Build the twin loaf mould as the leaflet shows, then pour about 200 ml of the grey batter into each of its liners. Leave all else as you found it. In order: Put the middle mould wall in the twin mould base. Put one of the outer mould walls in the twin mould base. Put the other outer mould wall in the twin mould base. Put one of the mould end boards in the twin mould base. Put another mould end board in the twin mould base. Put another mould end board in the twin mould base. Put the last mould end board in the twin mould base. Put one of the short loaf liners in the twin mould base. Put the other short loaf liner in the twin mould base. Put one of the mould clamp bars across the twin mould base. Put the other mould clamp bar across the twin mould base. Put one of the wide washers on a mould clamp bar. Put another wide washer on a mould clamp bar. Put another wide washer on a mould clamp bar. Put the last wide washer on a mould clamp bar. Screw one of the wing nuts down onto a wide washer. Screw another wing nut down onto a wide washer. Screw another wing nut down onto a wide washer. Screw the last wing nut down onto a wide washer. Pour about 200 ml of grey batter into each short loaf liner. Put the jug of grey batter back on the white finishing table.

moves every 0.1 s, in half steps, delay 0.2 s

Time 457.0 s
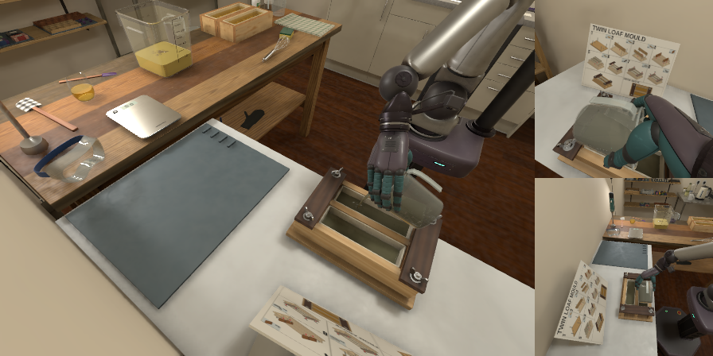C549 R582614341537589474446497416084t518497625i521597626m503596626r487595621l472591608e635517416

R513500495515500521500
R514492493516500524500
R514486493517500527500
R514484493517500527500
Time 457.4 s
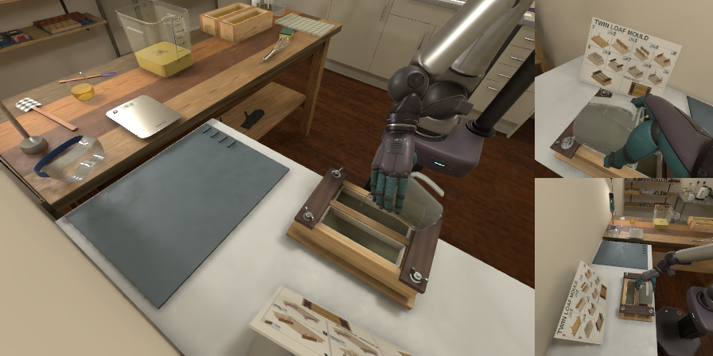C549 R583615340529593479447498415084t518497625i521597626m503596626r487595621l472591608e637517418

R514484493517500527500
R512484492515500526500
R509488495511500520500
R503492497
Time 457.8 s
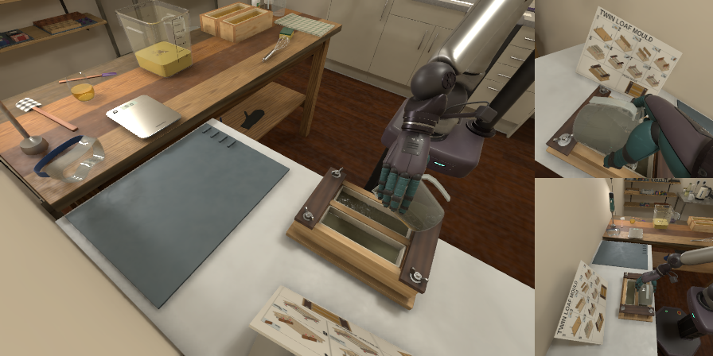C549 R585613339514598489447498415084t518497625i521597626m503596626r487595621l472591608e641517424

hold
hold
hold
hold
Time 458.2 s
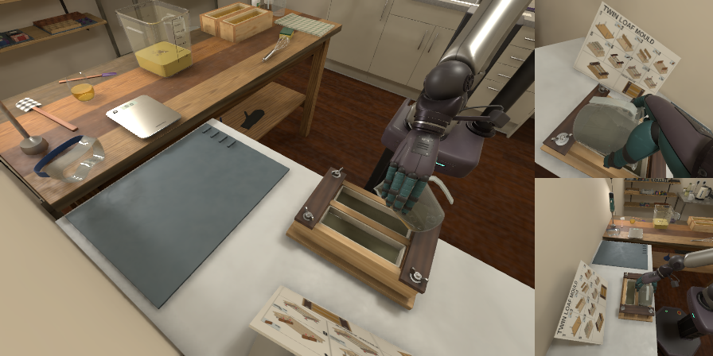C549 R585612339509599492447498415084t518497625i521597626m503596626r487595621l472591608e642517426

hold
hold
hold
hold
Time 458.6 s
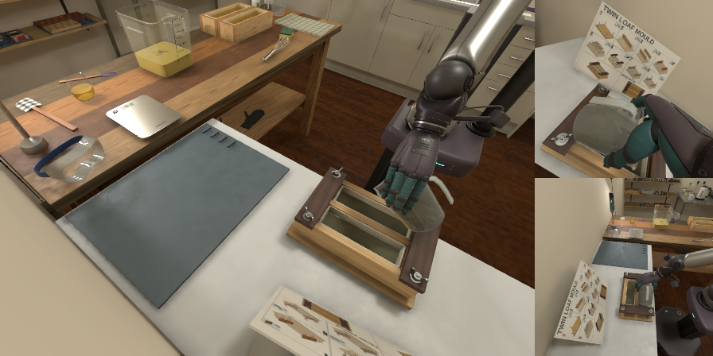C549 R585612339509599492447498415084t518497625i521597626m503596626r487595621l472591608e642517426

hold
hold
hold
R496468500501500503500
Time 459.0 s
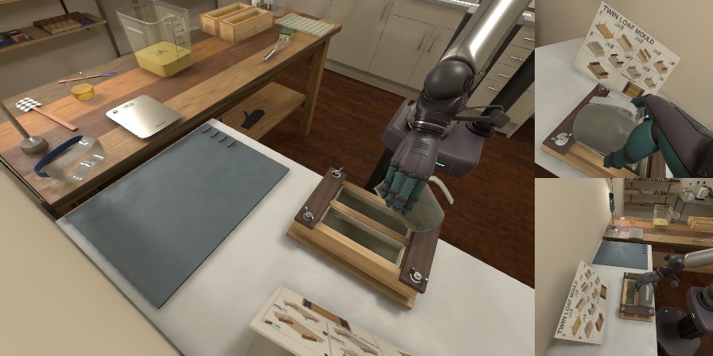C549 R585612339509599492447498415084t518497625i521597626m503596626r487595621l472591608e642517426

R487440499504500506500
R463428491511502515500
R438440483518502525500
R416462473525504534500
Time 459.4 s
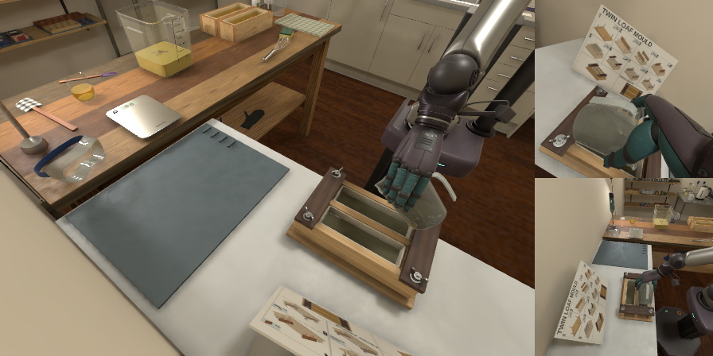C549 R583606338506600494447498415084t518497625i521597626m503596626r487595621l472591608e643517428

R403480468527504539500
R395490467528504542500
R388496466528502542500
R381500463530502543500
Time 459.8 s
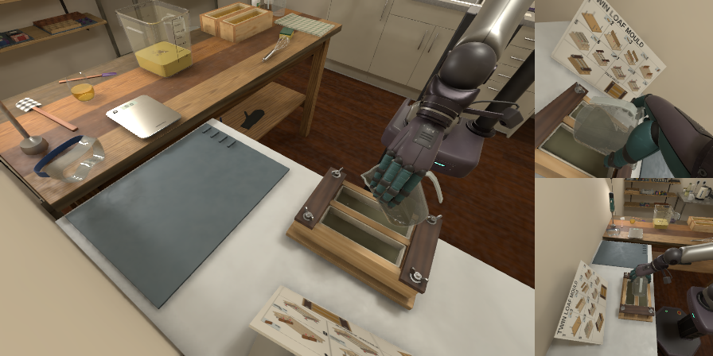C549 R569601334487599508445500416084t518497625i521597626m503596626r487595621l472591608e639517420

R373500462530502543500
R366502462529502540500
R365500461527502539500
R362502462524502536500
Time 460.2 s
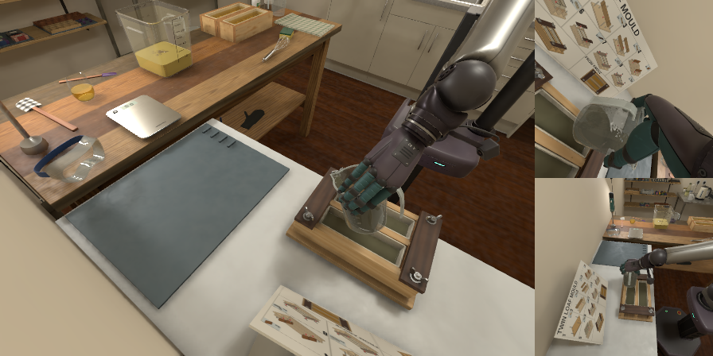C549 R549601329466591524444501417084t518497625i521597626m503596626r487595621l472591608e631519404

R360500461521502533500
R359500463519502527500
R357500464516502524500
R356502466514500519500
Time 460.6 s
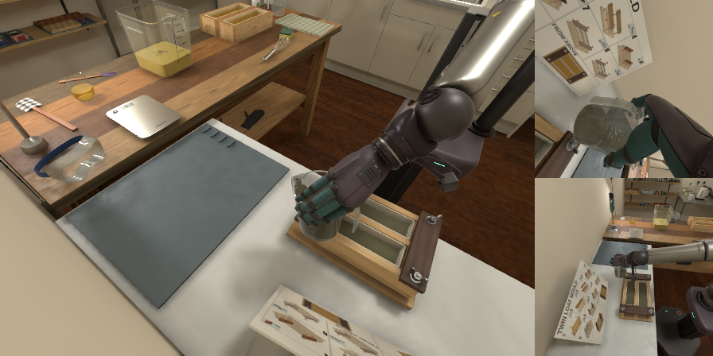C549 R526601323452580535443502418084t518497625i521597626m503596626r487595621l472591608e623526388

R358506467513500516500
R373520471510500513500
R395536476506500511500
R426552484
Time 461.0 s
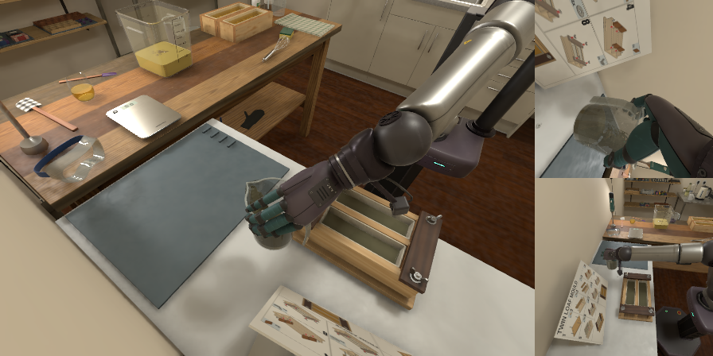C549 R504602317445572541442502419084t518497625i521597626m503596626r487595621l472591608e610537377

R452564491
R474570496
R487576499
R496576500
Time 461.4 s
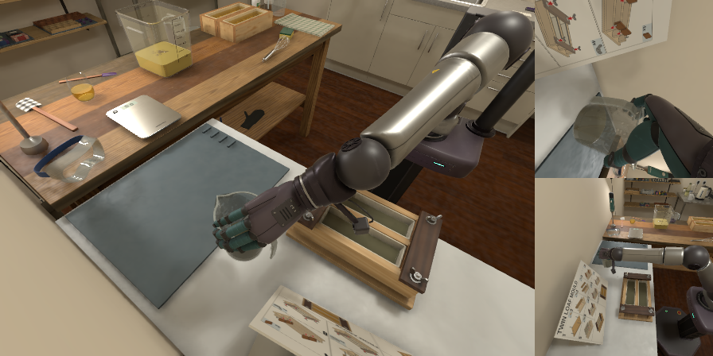C549 R494611315443570542442502419084t518497625i521597626m503596626r487595621l472591608e603546371

R499578502
R501578503502500501500
R501576503
R501572503
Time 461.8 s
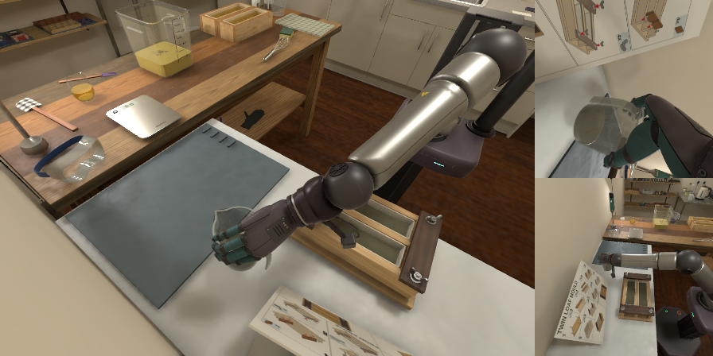C549 R494622314443570542442502418084t518497625i521597626m503596626r487595621l472591608e603549367

R501566503
R501550503
R501534503
R502522501
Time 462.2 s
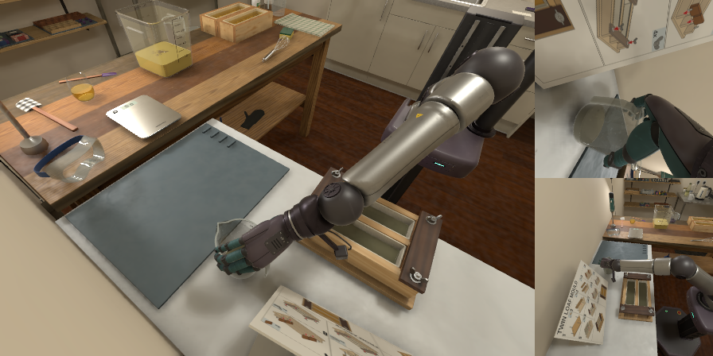C549 R494633314443570543442502419084t518497625i521597626m503596626r487595621l472591608e603555362

R501514503
R501508503
hold
hold
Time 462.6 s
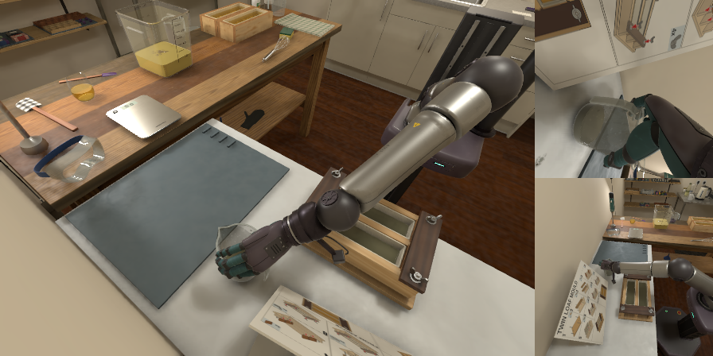C549 R494637314442570543442502419084t518497625i521597626m503596626r487595621l472591608e603558360

hold
hold
Rt499546498i500475500m501482498l501499501
Rt499522502i500488502m500491500r500497500
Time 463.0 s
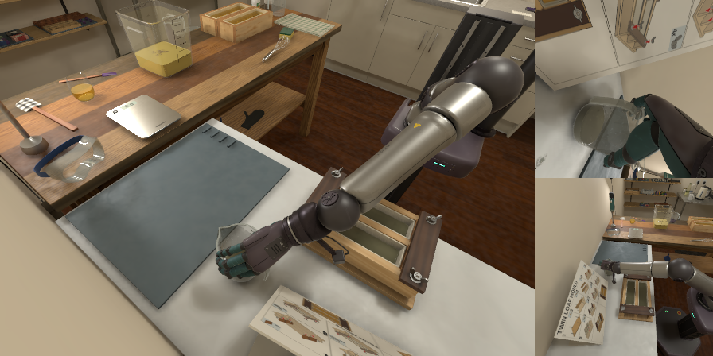C549 R494637314442570543442502419084t518497625i521597626m503596626r487595621l472591608e603558360

Rt500499500i500500501m500500501r500501500l500500499
Rt500498500i500502500m500502500r500502500l500502499
Rt500497500i500502500m500503500r500504500l500505498
Rt499494498i500508497m501513497r501512498l499515493
